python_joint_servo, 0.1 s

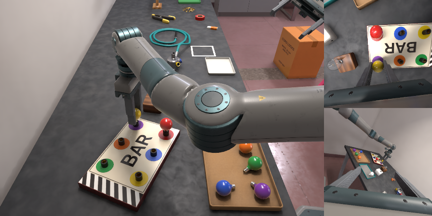R joints 41 29 -13 101 -74 84 -68, 603 -106 253, 0 97 -26, 91 11 41, 128. L joints 74 49 -66 62 -105 94 44, 706 515 61, 0 0 -100, -56 83 0, 39. Torso joints 662. Camera 151 827 603, 62 -47 -63, -61 -79 -1
right.servo_j([0.722, 0.500, -0.230, 1.759, -1.289, 1.465, -1.190])
right.gripper.move(0.128)
left.servo_j([1.283, 0.856, -1.156, 1.088, -1.829, 1.648, 0.776])
left.gripper.move(0.039)
torso.move(0.662)

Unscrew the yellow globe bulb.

left.servo_j([1.266, 0.848, -1.115, 1.083, -1.854, 1.666, 1.411])
left.gripper.move(0.032)
